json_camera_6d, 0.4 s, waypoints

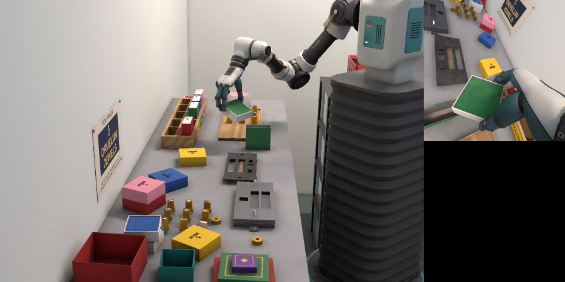R 73 -133 2070, 7 96 28, -72 24 -65, 81, tips 15 -1 125, 24 94 126, 7 95 125, -10 42 56, -22 41 51. Base. Camera 738, 0 -94 -34
{"arm": {"position": [0.073, -0.133, 2.070], "rotation": [0.689, 0.155, -0.708, -0.721, 0.243, -0.649], "gripper": 0.081, "thumb": [0.015, -0.001, 0.125], "index": [0.024, 0.094, 0.126], "middle": [0.007, 0.095, 0.125], "ring": [-0.010, 0.042, 0.056], "little": [-0.022, 0.041, 0.051]}, "base": [0.000, 0.000, 0.000]}

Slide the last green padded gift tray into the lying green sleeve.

{"arm": {"position": [0.097, -0.148, 2.057], "rotation": [0.964, 0.136, -0.230, -0.263, 0.324, -0.909], "gripper": 0.066, "thumb": [0.015, 0.009, 0.127], "index": [0.023, 0.088, 0.126], "middle": [0.007, 0.088, 0.125], "ring": [-0.011, 0.042, 0.056], "little": [-0.022, 0.041, 0.051]}, "base": [0.000, 0.000, 0.000]}
